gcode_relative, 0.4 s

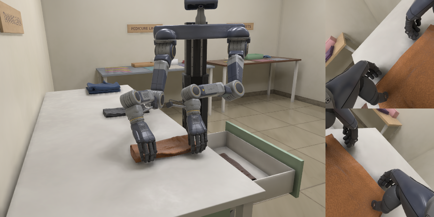R 602 -333 826, -9 -5 -99, 86 50 -10, 52, tips 15 13 124, 21 80 125, 4 80 125, -13 81 121, -28 83 110. L 550 -138 826, -10 -1 -99, -99 -7 10, 52, tips 15 -13 124, 21 -80 125, 4 -80 125, -13 -81 122, -27 -83 109. Base. Camera 1548 -318 1301, -96 5 -28, 6 100 -3

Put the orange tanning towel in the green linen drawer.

T1 G91 G1 X-0.6 Y-0.2 Z-3.8 A0.0 B0.0 C0.0 S52.0
T2 G91 G1 X0.4 Y0.3 Z-3.6 A0.0 B0.0 C0.0 S52.3
